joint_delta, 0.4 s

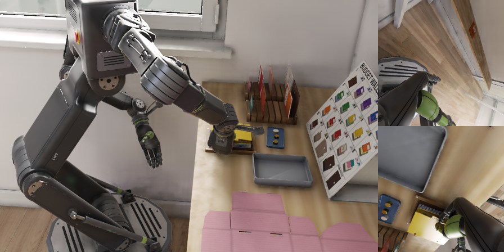R joints 67 96 -109 116 -64 28 -57, 333 -334 827, 59 75 -29, -28 -15 -95, 0, tips 16 41 124, 16 52 126, 6 45 63, -11 43 56, -22 42 51. L joints -19 9 -19 81 67 -59 32, 175 -24 607, -40 -91 -8, -52 16 84, 96, tips 15 12 123, 21 -106 124, 4 -106 125, -13 -107 122, -28 -104 102. Torso joints 411. Base. Camera -338 -1427 1616, 37 78 -51, 91 -41 3

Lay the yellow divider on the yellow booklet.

R489495570553236608779500t500496500i500504500m500500500r500500500l500500500 B500500500
